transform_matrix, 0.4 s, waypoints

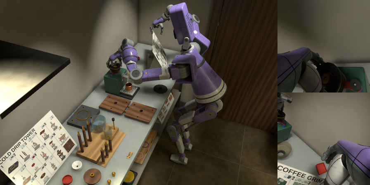R 422 -250 384, 0 0 -100, 99 15 0, 61, tips 15 9 125, 24 84 125, 7 85 126, -10 41 66. L 622 152 234, 0 0 -100, -82 -58 0, 81, tips 16 2 124, 23 -95 125, 7 -94 125, -10 -40 66. Base. Camera -195 1593 1313, 30 -71 -64, -92 -39 1
right matrix: -0.154 0.988 0.001 0.422 0.988 0.154 -0.003 -0.250 -0.003 0.000 -1.000 0.384; gripper: 0.061; thumb: 0.015 0.009 0.125; index: 0.024 0.084 0.125; middle: 0.007 0.085 0.126; ring: -0.010 0.041 0.066
left matrix: 0.579 -0.815 0.004 0.622 -0.815 -0.579 0.000 0.152 0.002 -0.003 -1.000 0.234; gripper: 0.081; thumb: 0.016 0.002 0.124; index: 0.023 -0.095 0.125; middle: 0.007 -0.094 0.125; ring: -0.010 -0.040 0.066
base: 0.000 0.000 0.000

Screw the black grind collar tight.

right thumb: 0.015 0.008 0.125; index: 0.024 0.085 0.125
left matrix: 0.103 -0.995 -0.002 0.622 -0.995 -0.103 0.000 0.152 0.000 0.002 -1.000 0.233; gripper: 0.062; thumb: 0.016 -0.023 0.125; index: 0.023 -0.082 0.126; middle: 0.007 -0.083 0.125; ring: -0.010 -0.040 0.061
